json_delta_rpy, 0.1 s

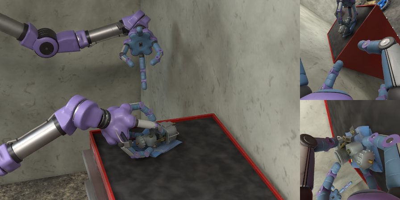R 701 -298 55, 79 32 -52, -59 63 -51, 81, tips 0 -50 179, 52 0 179, 0 51 179, -50 0 179. L 720 104 128, -5 -96 -28, -99 7 -7, 60, tips 0 40 179, 146 0 157, 0 -40 179, -146 0 158. Camera 533 -1660 905, 11 88 -47, 99 -12 0

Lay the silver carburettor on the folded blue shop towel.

{"right": {"position": {"x": -2.4, "y": -2.6, "z": 4.1}, "middle": {"middle_x": -0.1, "middle_y": -1.7, "middle_z": -0.1}}, "left": {"grip": 0.31}}
